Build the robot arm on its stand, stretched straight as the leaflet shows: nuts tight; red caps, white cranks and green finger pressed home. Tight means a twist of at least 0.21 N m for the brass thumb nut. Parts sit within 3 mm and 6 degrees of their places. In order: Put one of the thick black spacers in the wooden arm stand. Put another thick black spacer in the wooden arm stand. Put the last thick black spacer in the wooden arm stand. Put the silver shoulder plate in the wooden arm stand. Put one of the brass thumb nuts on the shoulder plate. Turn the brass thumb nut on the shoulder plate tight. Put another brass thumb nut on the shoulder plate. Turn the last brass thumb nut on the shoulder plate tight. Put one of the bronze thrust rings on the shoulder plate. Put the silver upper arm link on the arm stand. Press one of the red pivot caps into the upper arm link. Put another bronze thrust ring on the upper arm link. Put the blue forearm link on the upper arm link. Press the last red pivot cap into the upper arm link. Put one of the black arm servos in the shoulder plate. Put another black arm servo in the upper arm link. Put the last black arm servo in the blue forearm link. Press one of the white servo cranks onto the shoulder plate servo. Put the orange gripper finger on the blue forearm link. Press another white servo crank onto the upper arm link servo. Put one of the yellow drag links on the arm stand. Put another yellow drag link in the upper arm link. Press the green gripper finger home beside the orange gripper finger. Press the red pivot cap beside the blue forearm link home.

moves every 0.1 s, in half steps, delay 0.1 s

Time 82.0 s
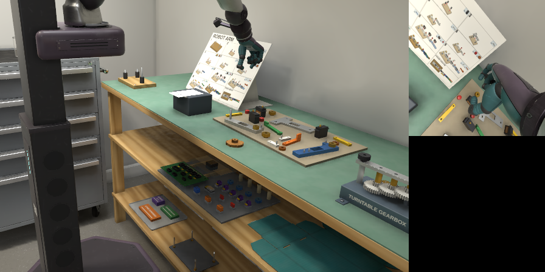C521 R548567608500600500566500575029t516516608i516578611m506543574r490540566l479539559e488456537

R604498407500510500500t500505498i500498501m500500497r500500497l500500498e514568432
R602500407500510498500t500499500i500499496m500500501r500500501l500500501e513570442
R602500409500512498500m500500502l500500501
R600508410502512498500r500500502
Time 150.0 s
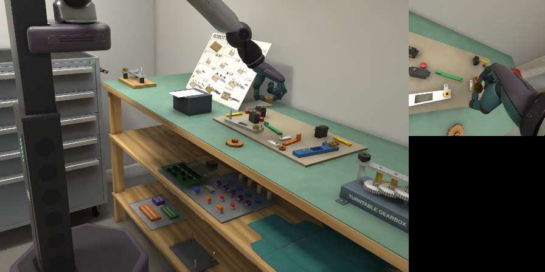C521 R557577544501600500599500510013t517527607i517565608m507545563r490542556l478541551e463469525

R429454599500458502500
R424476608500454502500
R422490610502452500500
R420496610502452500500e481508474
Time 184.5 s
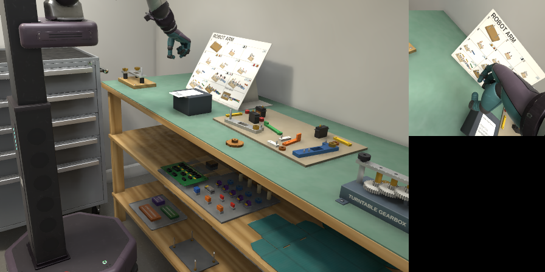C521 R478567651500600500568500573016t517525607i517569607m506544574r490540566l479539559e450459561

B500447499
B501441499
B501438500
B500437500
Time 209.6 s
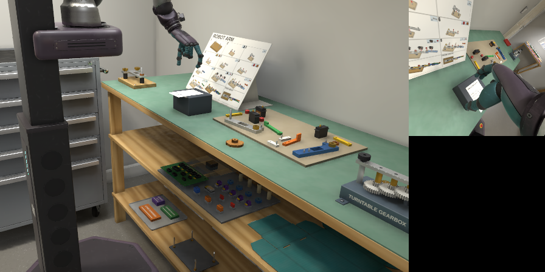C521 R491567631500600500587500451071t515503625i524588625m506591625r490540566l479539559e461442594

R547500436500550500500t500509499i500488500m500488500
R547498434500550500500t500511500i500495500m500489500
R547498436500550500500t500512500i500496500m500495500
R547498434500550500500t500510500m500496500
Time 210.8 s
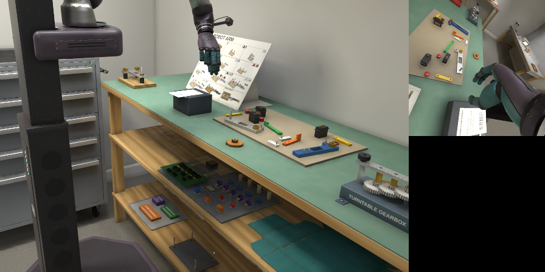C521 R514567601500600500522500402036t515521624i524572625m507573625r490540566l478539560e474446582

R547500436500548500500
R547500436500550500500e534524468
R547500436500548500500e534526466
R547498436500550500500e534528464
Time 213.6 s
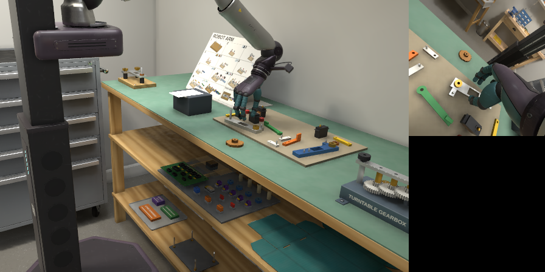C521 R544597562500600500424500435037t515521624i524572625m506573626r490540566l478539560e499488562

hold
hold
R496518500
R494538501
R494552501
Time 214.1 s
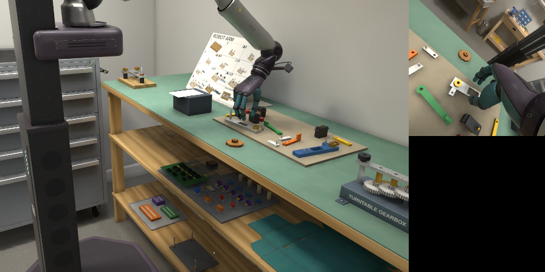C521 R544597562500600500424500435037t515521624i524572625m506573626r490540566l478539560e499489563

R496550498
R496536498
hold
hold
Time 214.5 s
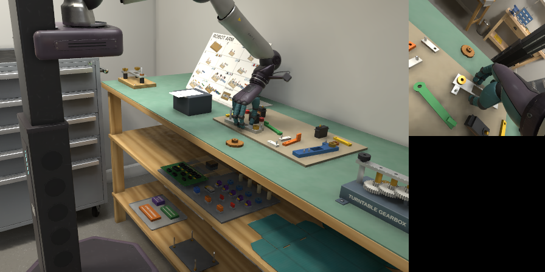C521 R543605562500600499424499435037t515521624i524572625m506573626r490540566l478539560e500495564

R498502500
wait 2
Rt500505500i500496500m500495500
hold
Ri500496500m500495500
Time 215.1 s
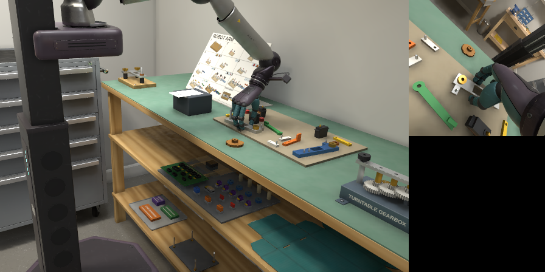C521 R543606562500600499424500435035t515521624i524572625m506572625r490540566l478539560e500496564

Rt500505500i500496500m500495500
Rt500505500i500496500m500495500
Rt500505500i500496500m500495500
Rt500502499i499500500m500499499
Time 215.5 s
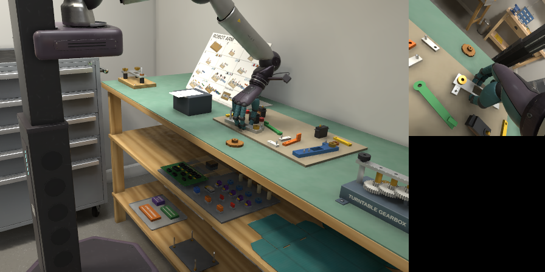C521 R544606562500600500424500435028t515523625i524566625m506566626r490540566l478539560e500496564

Rt501511497i499497499m500496498r500500498l501500499
Rt502520495i499493498m500492497r500500497l501500497
Rt502525493i499490497m500489496
Ri499490497r500500497l501500497
Ri499489497m499488496r500500497l501500497
hold
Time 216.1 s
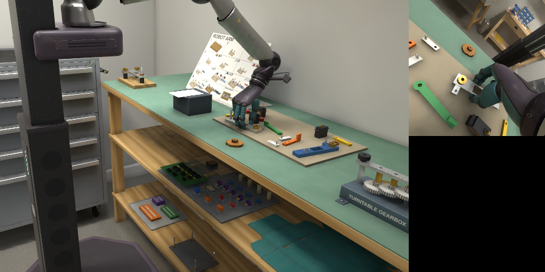C521 R544606562500600500424500435025t515526624i523565625m507565625r490540563l479539557e500496564

Rr500500497l500500498
Rt502524493i499490497m499489496l500500498
Rr500500497l500500498
R496500498
R496486498
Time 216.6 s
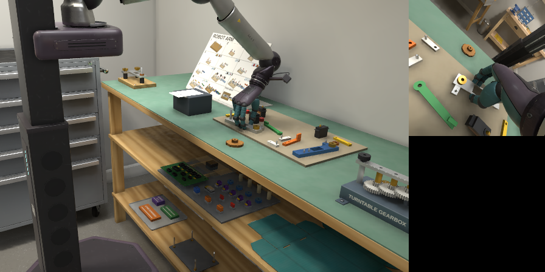C521 R544606562500600500424500435025t515525624i524565625m506565625r491540558l479539553e500496564

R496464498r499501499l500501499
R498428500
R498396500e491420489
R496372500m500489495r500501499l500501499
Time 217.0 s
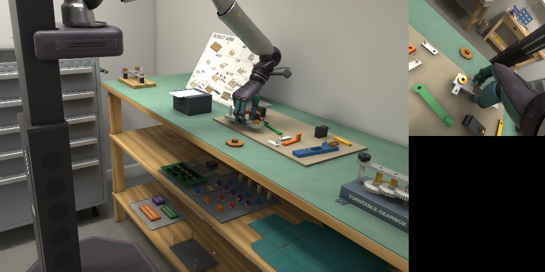C521 R543600562500600500424500435024t515526624i524565625m506565626r490541557l479540552e500491563

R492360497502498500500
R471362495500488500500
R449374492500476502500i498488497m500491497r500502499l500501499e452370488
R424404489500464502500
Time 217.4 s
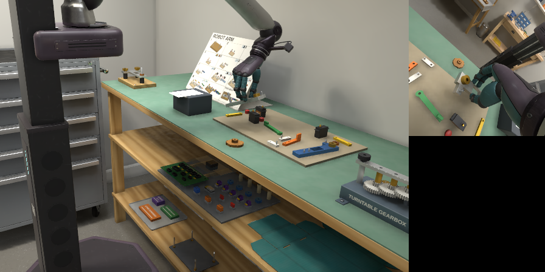C521 R541578562501600500426500432008t515536622i523561624m506559623r490541557l478541551e496473561

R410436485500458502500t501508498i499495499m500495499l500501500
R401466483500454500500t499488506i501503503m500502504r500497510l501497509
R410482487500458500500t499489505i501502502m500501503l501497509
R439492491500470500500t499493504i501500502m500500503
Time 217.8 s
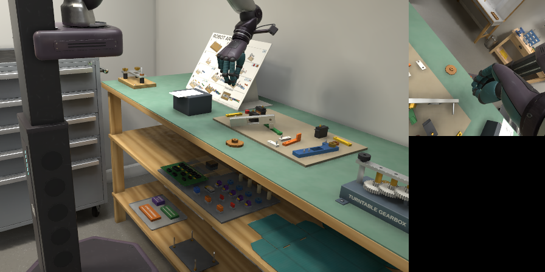C521 R528568560500600500444500417000t516541622i523557625m506555624r490541561l479539555e486454560

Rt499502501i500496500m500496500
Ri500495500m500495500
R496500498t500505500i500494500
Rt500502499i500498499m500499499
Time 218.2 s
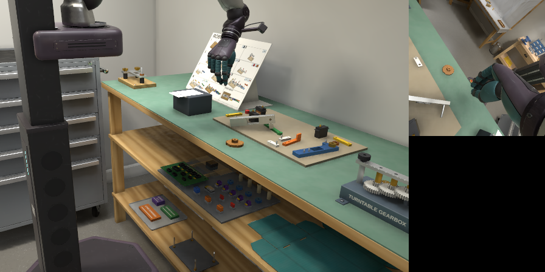C521 R522567559500600500452500412000t515540624i524554626m506552625r490540566l479539559e482448561

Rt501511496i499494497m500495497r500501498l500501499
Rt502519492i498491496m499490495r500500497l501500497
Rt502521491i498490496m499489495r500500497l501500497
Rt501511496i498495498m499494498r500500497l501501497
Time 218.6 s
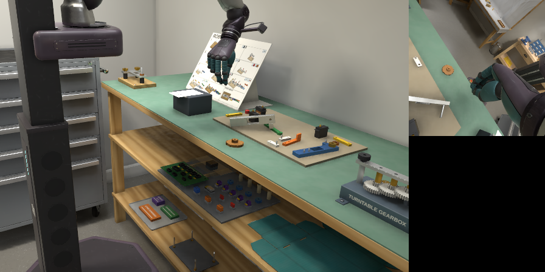C521 R522567559500600500452500412000t515544623i524550625m506550624r490540564l479539558e482447561

Rt500504499i499499499m500498499l500500498
R516504498502494498500t500500499i500502500m499502500
R540512499504486498500t500491500i501509501m500510501r500500502l500500502
R566520498504478498500t500483501i501515501m500517501l500500504
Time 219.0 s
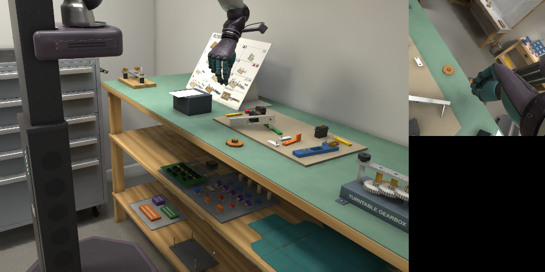C521 R523568559501600501454501411000t515543623i524552625m506551625r490540561l479539555e482448561

R584526498505474495500t500483501i500515501m500516501
R593530499505472495500r500500502
R595532499505470493500r500500502l500500501e534552496
R588536498505472493500r500500502
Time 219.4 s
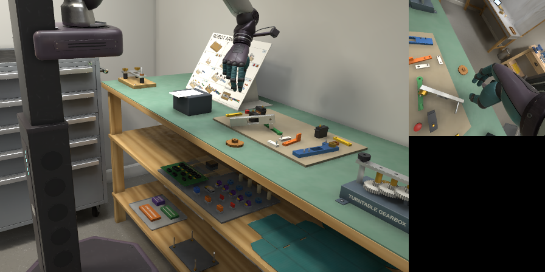C521 R537572559502600504467504406027t515526624i524568626m506568626r490540564l479539559e486453561

R582538498505476493500
R572546499505482493500
R560554499505488493500
R548560500505492495500
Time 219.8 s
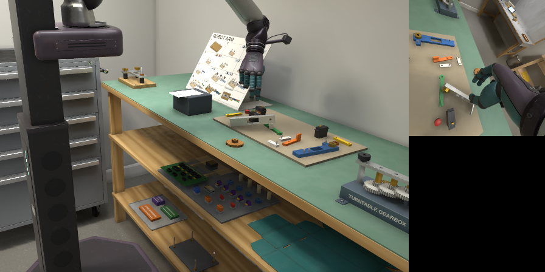C521 R550579559504600507479508402029t516525624i524569626m506569626r490540566l479539560e491462561

R536558500505496495500
R524544499
hold
R504510500502500498500
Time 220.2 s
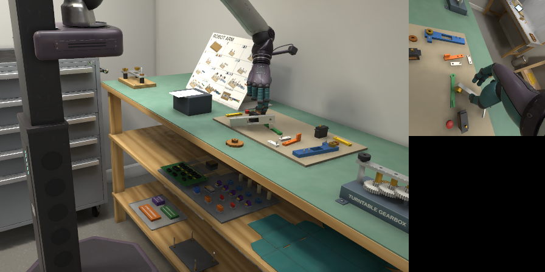C521 R556588559506599510482511402029t516525624i524569626m506569626r490540566l479539560e495472561

hold
R498500498
hold
R498504500
R498520500
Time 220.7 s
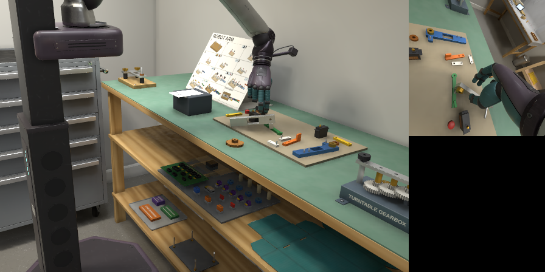C521 R557588559506599510482511402029t516525624i524569626m506569626r490540566l479539560e496473561

R498536502e510532501
R500548502e512542503
R500546504e512542503
R500532502
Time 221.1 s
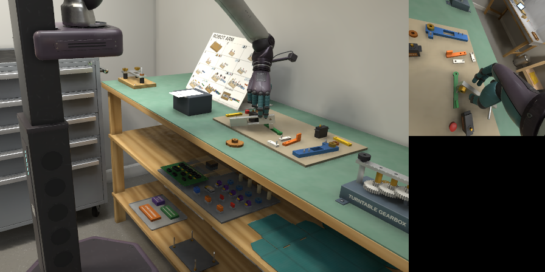C521 R557594560506599510482511402029t516525624i524569626m506569626r490540566l479539560e497476561

hold
hold
hold
Rt499501500i500496499m500497499
Rt499504500i500493499m500494499
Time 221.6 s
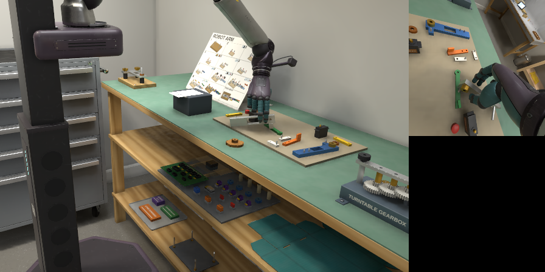C521 R557597560506599510482511402029t515525624i524569626m506569626r490540566l479539560e498480561

hold
Rt500504500i499495500m500496500
Rt500503500i499496500m500496500
Rt500503500i500496500m500496500
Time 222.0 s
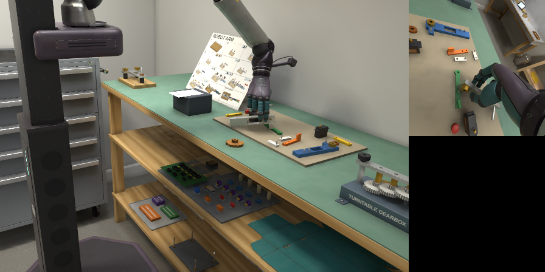C521 R557597560506599510482511402018t515529624i524561625m506562625r490540566l479539560e498480561

Rt500503500i500496500m500496500
Rt500504500i500496500m500496500
Ri500496500m500496500
Rt500499500i500501500m500496500
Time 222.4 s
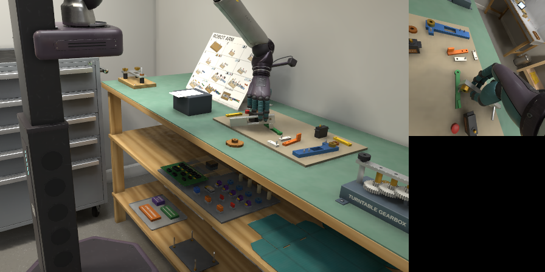C521 R557597560506599510482511402010t515532624i524557625m506557625r490540566l479539560e498480561

Rt500502500i500499500m500499500
Rt501514496i499494498m500496498r500500498l500500499
Rt503525491i498488496m500491495r500500497l501500497
Rt503528488i497486494m499488493
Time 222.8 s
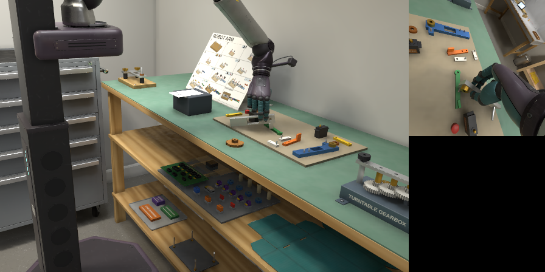C521 R557597560506599510482511402008t515533624i524556626m506556625r490540565l479539559e498480561

Rt503526489r500500497l501501497
Rt503527489i496485494m499487493r500500497
Rl500500498
Rr500500497l500500498
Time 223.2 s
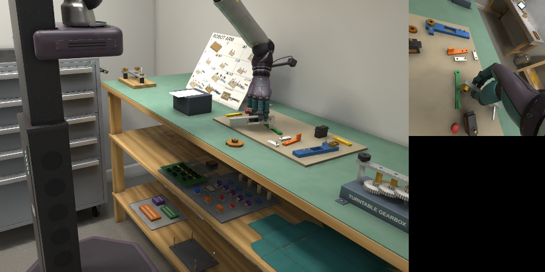C521 R557597560506599510482511402006t515535624i523556625m506556625r490540561l479540555e498480561

hold
Rr500501497l500501498
hold
hold
R498494500m498487493r499501499l500501498
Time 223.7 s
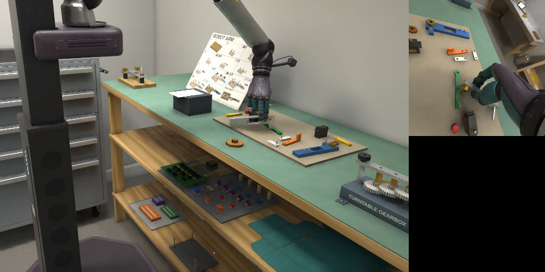C521 R557597560506599510482511402006t515535624i523556626m507556625r491541558l479541553e498480561

R498488500
R498482498
R496480498502500500500r500501499
R493482495508504497500
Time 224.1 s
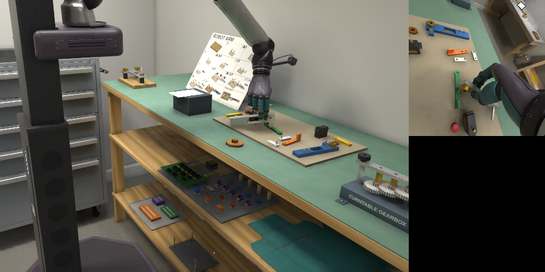C521 R557596560506599510482511402006t514535624i523556626m506556625r490542557l478542551e498479561

R491486491516508496500
R488492485525512493500
R486498484533514492500
R484504480537514490500
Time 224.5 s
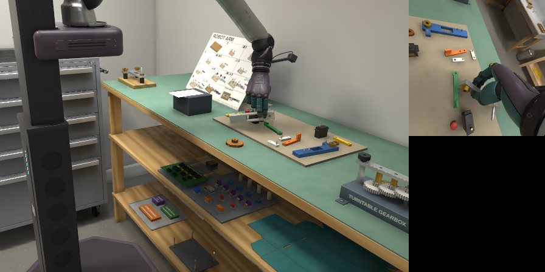C521 R556594559510598519478521405006t514535624i523556626m506556625r490542556l478542551e497475557

R482508480539516489500
R482512480541516489500
R482514480541518489500
R482516480541518489500
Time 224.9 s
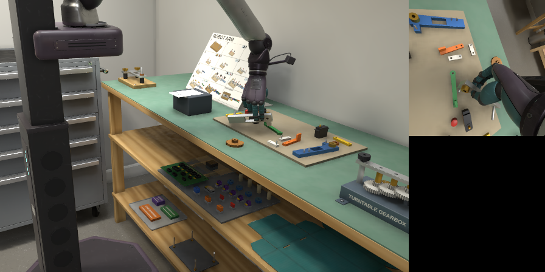C521 R554596557518591538472542414006t514535624i523556626m506556625r490542556l478542551e495471545

R482516482539516489500e482508401
R482518482537516490500
R484518484533514490500
R486516488527512493500
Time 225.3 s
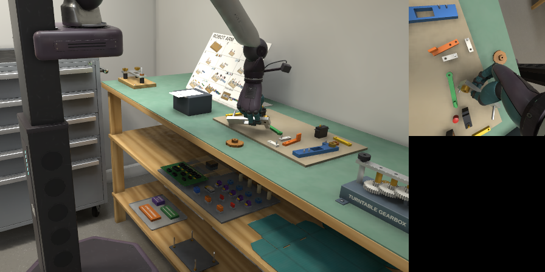C521 R552599554527579555467561428006t514535624i523556626m506556625r490542556l478542551e493471530

R489512491521508493500
hold
hold
hold
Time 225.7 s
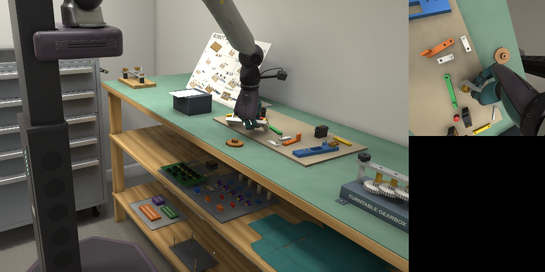C521 R551601553533572562467570437006t514535624i523556626m506556625r490542556l478542551e491474521

hold
R498500500t503518494i499491497m499491496
R498504500t501504499i500498499m500498499
Rt500498500i500501500m500501500
R498502500498500502500t500497500i499503500m500504500
